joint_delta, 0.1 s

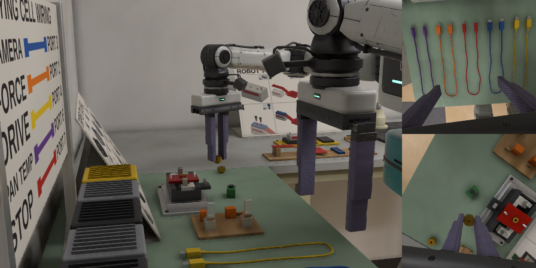R joints 87 62 -82 98 89 -95 -85, 467 -346 97, 0 0 -100, 86 51 0, 24. L joints 103 58 -84 120 -75 101 -107, 373 240 181, 0 0 -100, 17 -99 0, 128. Torso joints 329. Base. Camera 596 852 420, -7 -97 -21, -100 8 -2

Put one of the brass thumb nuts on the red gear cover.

R521438490450502492283488 L499501499501499499500500 T501 B500500500
